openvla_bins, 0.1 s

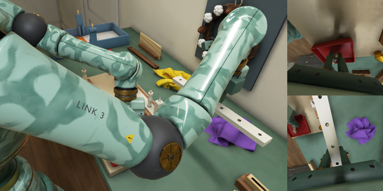R 177 30 544, -6 76 65, 85 -30 44, 27. L -57 125 634, -4 97 24, 100 3 6, 16. Base. Camera 561, 5 -77 -63

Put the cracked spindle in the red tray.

128 128 128 128 128 128 40 128 131 130 128 128 129 71 128 128 128
